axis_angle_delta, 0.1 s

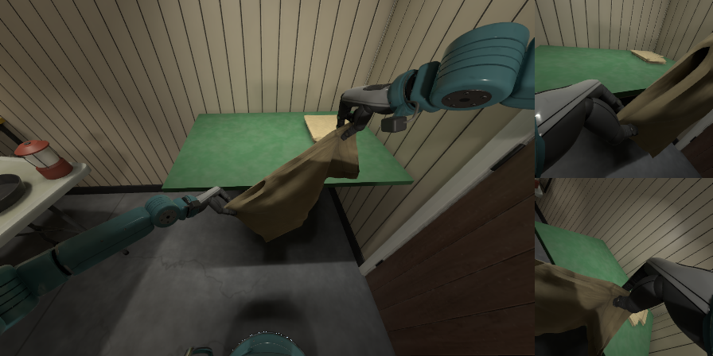R 525 -178 343, 28 4 -96, 87 42 27, 0, tips 15 37 125, 17 52 126, 6 45 62. L 517 113 56, -4 -75 -66, -100 4 1, 0, tips 16 -23 124, 20 -38 121, 5 -39 121. Base. Head 0 45. Camera 150 0 563, 71 0 -71, 0 -100 0

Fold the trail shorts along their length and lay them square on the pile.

right position: 0.2 -0.8 -1.6; rotation: 0.31 0.51 -0.80 3.0; gripper: 0.0; thumb: 0.5 3.4 -1.7; index: 0.7 -3.3 -1.9; middle: 0.0 0.0 0.0
left position: 0.3 1.5 0.7; rotation: 0.99 -0.09 0.09 3.1; gripper: 0.0; thumb: 0.2 -2.5 -0.8; index: -0.2 1.1 -0.7; middle: 0.0 0.1 -0.1
head: -0.1 0.0
